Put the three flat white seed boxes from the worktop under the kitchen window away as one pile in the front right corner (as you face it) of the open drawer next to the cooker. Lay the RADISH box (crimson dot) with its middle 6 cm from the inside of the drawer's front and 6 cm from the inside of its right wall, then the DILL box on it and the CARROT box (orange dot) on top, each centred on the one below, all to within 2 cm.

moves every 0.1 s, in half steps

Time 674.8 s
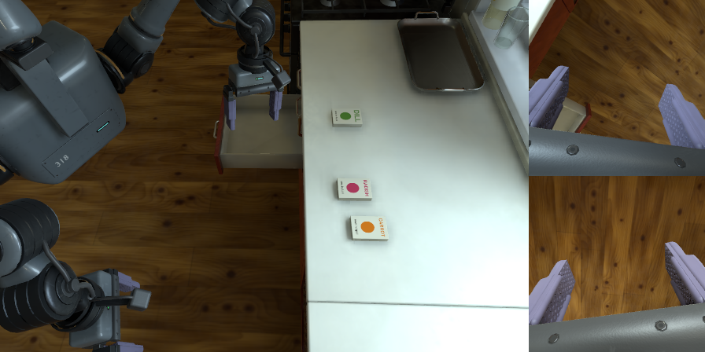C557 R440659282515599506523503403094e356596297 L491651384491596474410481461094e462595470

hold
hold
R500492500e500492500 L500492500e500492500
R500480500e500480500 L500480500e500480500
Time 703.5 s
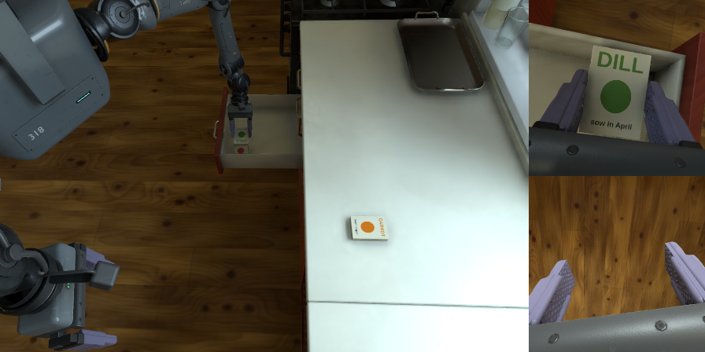C557 R440631282515599506523503403094e356568297 L468786480498582443400500503059e459652513

L484572504e499578464
L492552499502500498500
L496532501
hold
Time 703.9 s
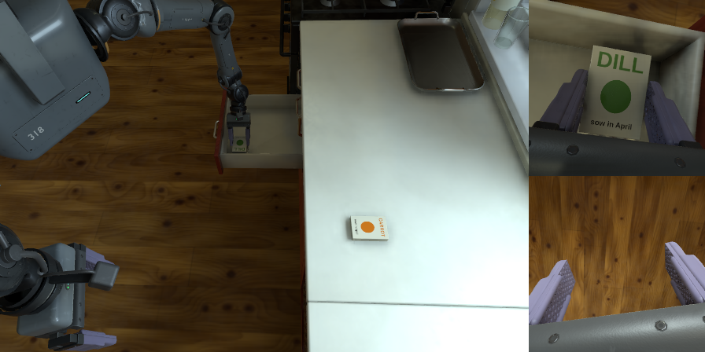C557 R440631282515599506523503403094e356568297 L466798480498582443400501504059e458665507

L500502502
hold
hold
L498518500
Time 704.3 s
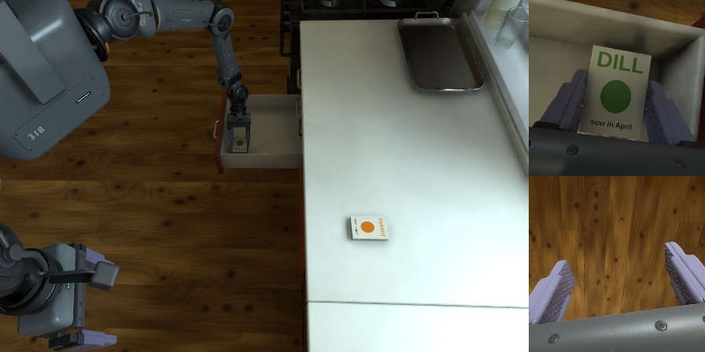C557 R440631282515599506523503403094e356568297 L466798480498582443400501504059e458665507

L498536500
L496538499
L498530498
L498524502500500502500
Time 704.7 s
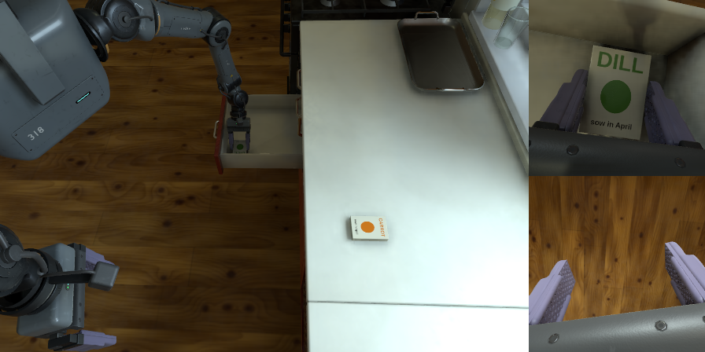C557 R440631282515599506523503403094e356568297 L465805480498582443400501504059e455674503

L500518502
L500510500
hold
hold
L500502498500500500515
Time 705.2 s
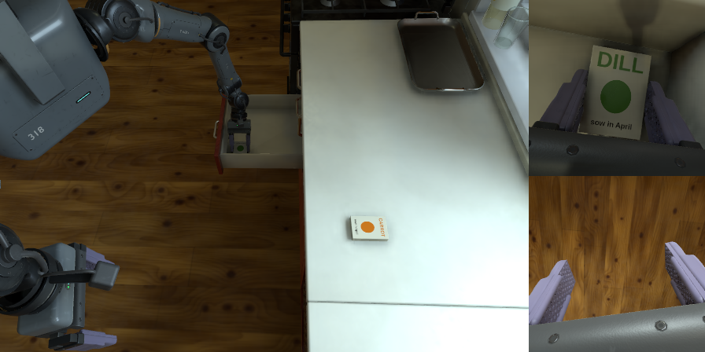C557 R440631282515599506523503403094e356568297 L465808480497582443400500504059e454677502

hold
hold
hold
hold
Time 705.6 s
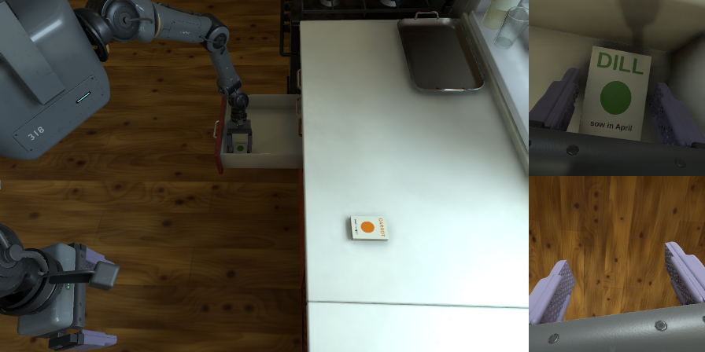C557 R440631282515599506523503403094e356568297 L465809480497582443400500504074e453677502

hold
L502482502
L505452503
L510424503
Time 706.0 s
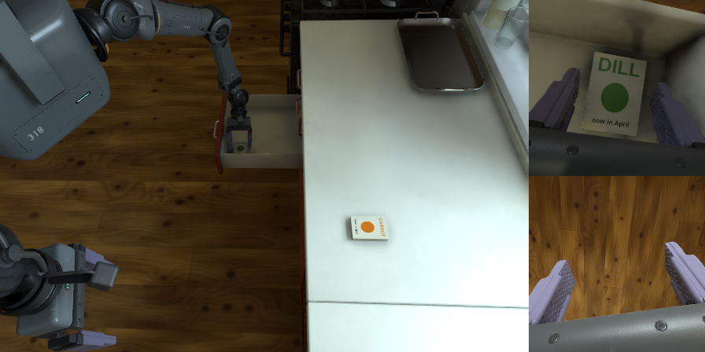C557 R440631282515599506523503403094e356568297 L466801480497582443400500504074e456671504

L514404496500498500500
L515400480500496500500
L517404461498494500500
L520412443498492500500
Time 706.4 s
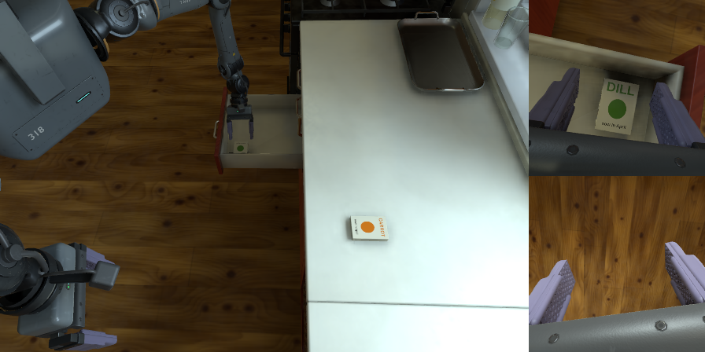C557 R440631282515599506523503403094e356568297 L469780474500582443400501500074e460648514

L522420430498492500500
L524426424498490500500
L525430422498488500500
L527432423498488500500
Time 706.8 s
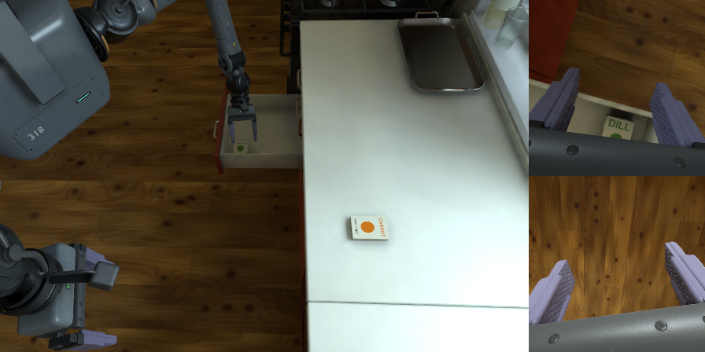C557 R440631282515599506523503403094e356568297 L475763457506582442400501492074e456635519

L527432421498488500500
L525430422500488500500
L525432422500488500500
L525432422498488500500
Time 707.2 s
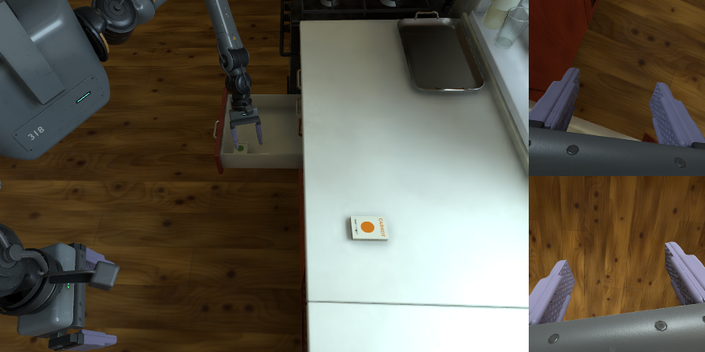C557 R440631282515599506523503403094e356568297 L480748440511581443402501482074e454630521

L525432422498488500500
L527432423500488500500
L527430421498488500500
L525430422498488500500
